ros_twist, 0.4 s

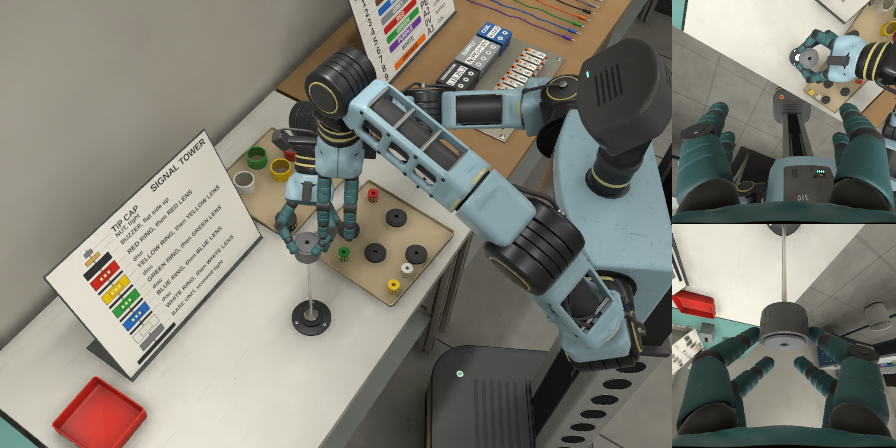R 533 43 290, 2 65 -76, -100 3 0, 45, tips 19 -30 131, 19 31 131, -19 19 129, -19 -19 129. L 469 100 515, 0 0 -100, 0 -100 0, 112, tips 19 66 131, 19 -66 131, -19 -66 131, -19 66 131. Base. Camera 421 740 1331, 5 -58 -81, -100 -9 0

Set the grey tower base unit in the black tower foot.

right_twist: {linear: {x: 0.001, y: 0.001, z: -0.196}, angular: {x: 0.00, y: 0.00, z: 0.00}}
right_gripper: {position: 0.030}
right_thumb: {thumb_x: 0.000, thumb_y: 0.000, thumb_z: 0.000}
right_index: {index_x: 0.000, index_y: 0.000, index_z: 0.000}
right_middle: {middle_x: 0.000, middle_y: 0.000, middle_z: 0.000}
right_ring: {ring_x: 0.000, ring_y: 0.000, ring_z: 0.000}
left_twist: {linear: {x: 0.000, y: 0.000, z: 0.000}, angular: {x: 0.00, y: 0.00, z: 0.00}}
left_gripper: {position: 0.112}
left_thumb: {thumb_x: 0.000, thumb_y: 0.000, thumb_z: 0.000}
left_index: {index_x: 0.000, index_y: 0.000, index_z: 0.000}
left_middle: {middle_x: 0.000, middle_y: 0.000, middle_z: 0.000}
left_ring: {ring_x: 0.000, ring_y: 0.000, ring_z: 0.000}
cmd_vel: {linear: {x: 0.000, y: 0.000}, angular: {z: 0.000}}
